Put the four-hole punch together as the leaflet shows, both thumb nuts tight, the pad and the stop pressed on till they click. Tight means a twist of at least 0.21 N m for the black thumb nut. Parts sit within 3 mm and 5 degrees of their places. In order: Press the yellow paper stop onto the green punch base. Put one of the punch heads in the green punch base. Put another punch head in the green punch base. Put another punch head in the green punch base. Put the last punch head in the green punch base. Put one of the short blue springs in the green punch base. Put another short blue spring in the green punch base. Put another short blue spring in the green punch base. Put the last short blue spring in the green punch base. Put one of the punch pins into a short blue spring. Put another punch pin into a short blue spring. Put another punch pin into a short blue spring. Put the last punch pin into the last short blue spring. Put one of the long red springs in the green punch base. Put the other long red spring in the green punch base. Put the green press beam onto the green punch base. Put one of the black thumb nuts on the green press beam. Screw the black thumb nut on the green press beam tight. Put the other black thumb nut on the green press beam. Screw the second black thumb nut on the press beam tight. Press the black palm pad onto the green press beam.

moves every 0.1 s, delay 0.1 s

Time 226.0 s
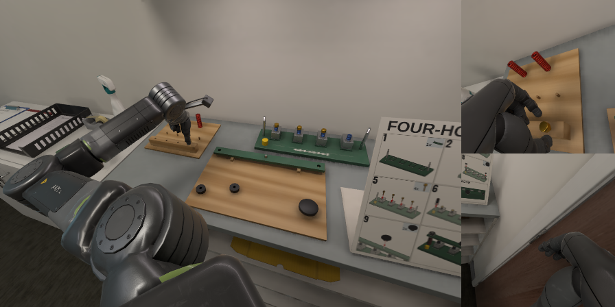C541 R611545186500600500589500546096t515488623i521606624m504606625r487607622l472604602e576547116 L455607396500600500518500402016t515475624i515431625m506457574r490459566l479461560e404573318 E562539

Lt500496499i500504499r500500499l500500499e500503499
Lt501500500i500502500
Lt500497500i500504500
Lt500498501i500503501
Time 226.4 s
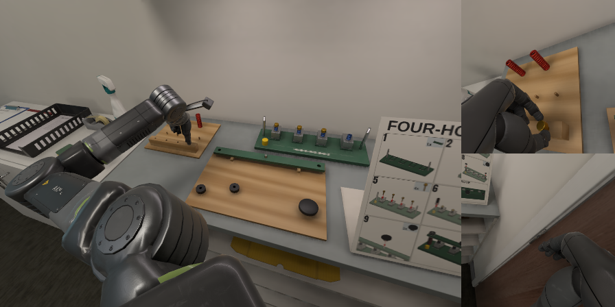C541 R611545186500600500589500546096t515488623i521606624m504606625r487607622l472604602e576547116 L455608397500600500518500402006t515469624i515438625m506456574r490459566l479461559e404574317 E562539

Lt500496500i501504500r500500501l500500501
Lt500498499i500504499
L501498500t500493497i501508497m500500498r500500498l501499498
L501491500t501491497i502510496m500500497r500500497
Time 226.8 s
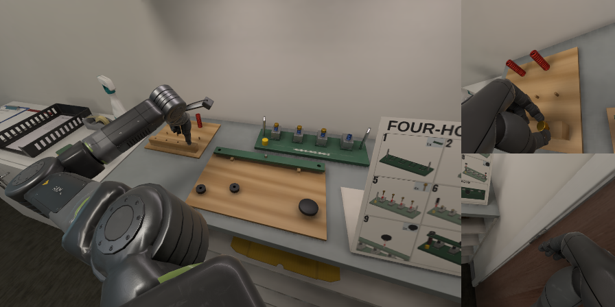C541 R611545186500600500589500546096t515488623i521606624m504606625r487607622l472604602e576547116 L455608397500600500518500402004t515468625i515440626m506456574r490459566l478461560e404574318 E562539

L502481500t501490497m500500497
L504473499t501489497m500500497r500500497l501500498
L509469499499501500500m500500497r500500497l500500498
L526475498499503500500m500500497l500500498e511494520
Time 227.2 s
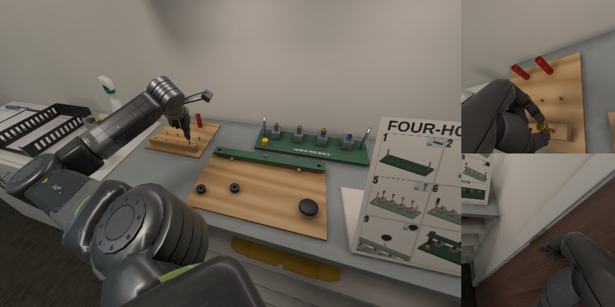C541 R611545186500600500589500546096t515488623i521606624m504606625r487607622l472604602e576547116 L456599396500600500518500402003t515467624i516441625m506456570r490459563l479460556e405571320 E562539

L545483497500505501500m500500497r500500497l500500498e516491528
L554491497500507501500e520489531
L557495497500509500500t502490497m500500497r500499497l500499498e523489531
L557495496500510499500e524489529
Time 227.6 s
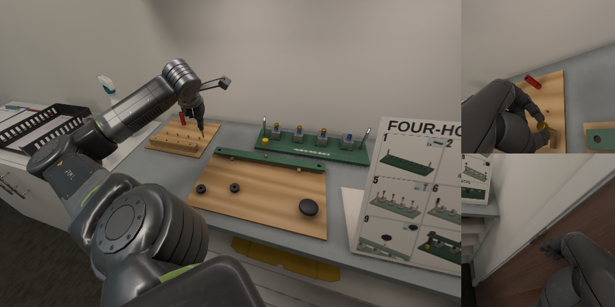C541 R611545186500600500589500546096t515488623i521606624m504606625r487607622l472604602e576547116 L475593395500600500509500400003t515467624i516441625m507456567r490460560l479460554e414567333 E562539

L556495495500510500500m500500497r500499497l500499498
L557495496500510500500
L556496497500510500500
L556496496500510499500m500499499r500499499l500499499
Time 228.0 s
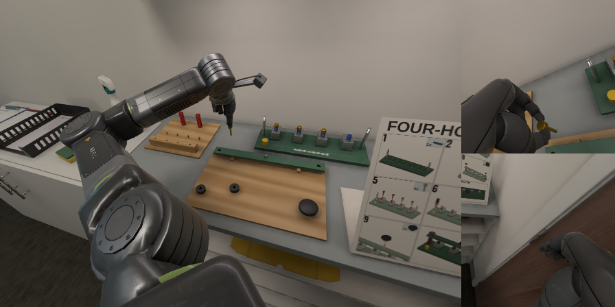C541 R611545186500600500589500546096t515488623i521606624m504606625r487607622l472604602e575547116 L496591393500600500496500400003t516467624i516441625m507456564r490459557l478459552e423562343 E562539

L556496496500510499500
L556496496500511500500
L556496496500511500500
L555495496500510499500
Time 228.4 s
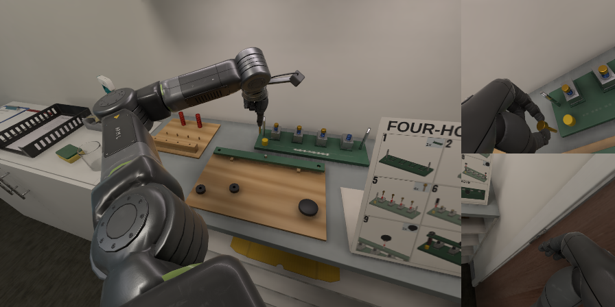C541 R611545186500600500589500546096t515488623i521606624m504606625r487607622l472604602e575547116 L521590391500600500480500402004t516467624i516441625m507455563r490458556l478458551e439555353 E562539

L555495496500510499500
L555495496501510499500e543485511
Re501501501 L556495496501510499500e544485508
L555495495500510499500e545487505
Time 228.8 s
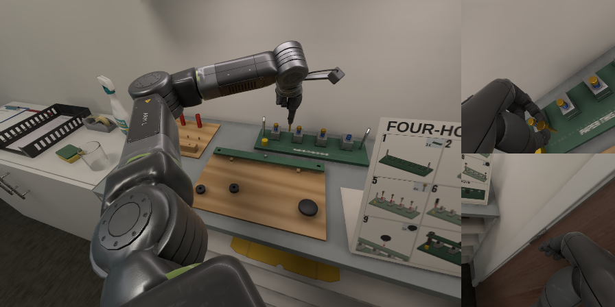C541 R612546186500600500589500546096t515488623i521606624m504606625r487607622l472604602e575548115 L548589389500600500463500407004t516467624i516441625m507455563r490458556l478458551e463548360 E562539

L555496496500510500500
L556495496500510499500
L554497496500509499500
L552497496501508499500
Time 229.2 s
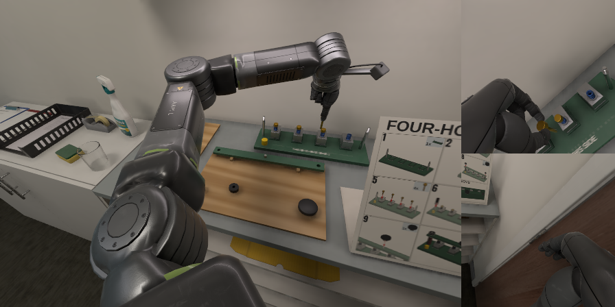C541 R611545185500600500589500546096t515488623i521606624m504606625r487607622l472604602e575547116 L572587387500600499450499414004t516467624i516441625m507455563r490458556l478458551e483544360 E562539

L548499496501507499500
L532507498e528498493
Re500500500 L516513499e516501496
L504509500
